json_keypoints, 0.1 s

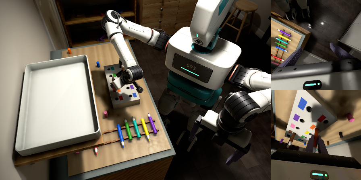R 372 -323 114, -7 -61 -79, 99 -12 0, 17. L 492 245 281, 0 0 -100, 0 100 0, 128. Base. Camera 865 202 929, -51 -39 -77, -61 79 0
{"right": {"points": [381.1, -249.5, 208.4, 354.0, -320.4, 113.7, 390.4, -324.9, 113.7]}, "left": {"points": [491.7, 245.5, 400.7, 491.7, 319.5, 280.7, 491.8, 171.5, 280.7]}, "base": [0.0, 0.0, 0.000]}

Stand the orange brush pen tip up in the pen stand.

{"right": {"points": [380.9, -249.5, 186.4, 362.2, -321.4, 91.7, 382.1, -323.9, 91.7]}}
